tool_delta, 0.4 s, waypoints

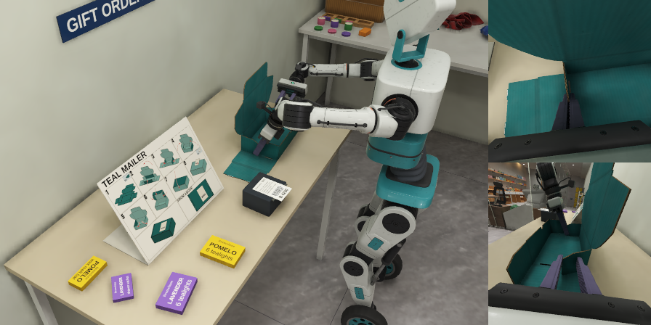R 158 1078 1742, -44 35 -83, -88 0 47, 34. L 57 1114 1498, -36 91 19, 43 -1 90, 3. Base. Camera 1135, 0 62 79, 100 0 0

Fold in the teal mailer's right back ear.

R517508550505501499495 L496505506502496500497 B500500500
